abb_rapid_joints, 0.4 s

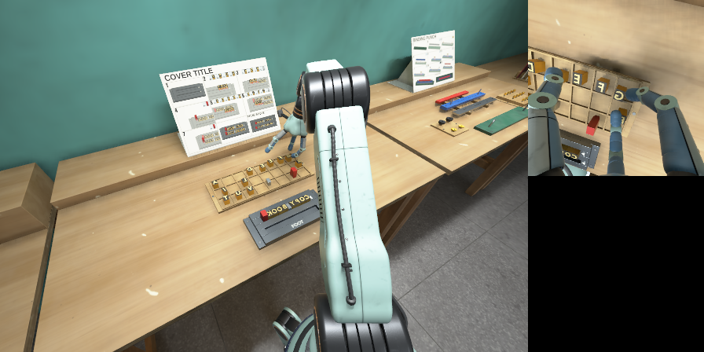R joints 54 38 70 20 70 68, 378 -450 60, 12 15 -98, -62 -76 -19, 75, tips 0 -87 145, 22 12 147, -21 12 147. Torso joints 204. Base. Camera 28 145 577, 45 -57 -69, -78 -62 0
MoveAbsJ [54.1,37.8,69.6,20.4,70.3,67.7], vmax, fine, tool0;
g_MoveTo 75.4;
Set_thumb [0.0,-87.5,144.7];
Set_index [21.8,12.2,146.5];
Set_middle [-21.3,12.3,146.6];
Set_torso [204.2];
Set_base [0.0,0.0,0.0];

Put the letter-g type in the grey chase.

MoveAbsJ [53.9,37.7,70.4,20.5,69.3,67.5], vmax, fine, tool0;
Set_thumb [0.0,-87.7,144.6];
Set_index [21.7,12.9,146.6];
Set_middle [-21.8,12.1,146.6];
